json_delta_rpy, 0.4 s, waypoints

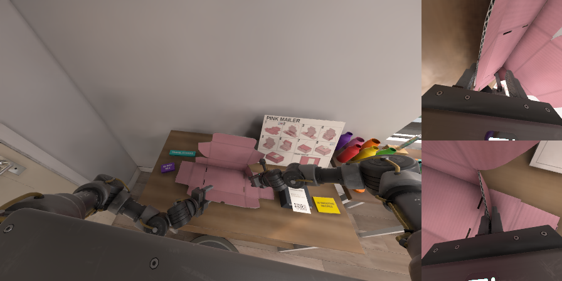R 511 -152 19, 39 34 -86, 56 -83 -7, 2. L 369 61 63, 67 -44 -60, 67 1 75, 61. Base. Camera 121 14 769, 64 11 -76, 17 -99 0

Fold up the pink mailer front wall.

{"right": {"position": {"x": -0.3, "y": -1.4, "z": -13.8}, "rotation": {"roll": -4.7, "pitch": 1.5, "yaw": 0.7}, "grip": 0.00}, "left": {"position": {"x": 29.6, "y": -46.0, "z": 11.2}, "rotation": {"roll": -0.7, "pitch": 12.9, "yaw": 0.2}, "grip": 0.55}}
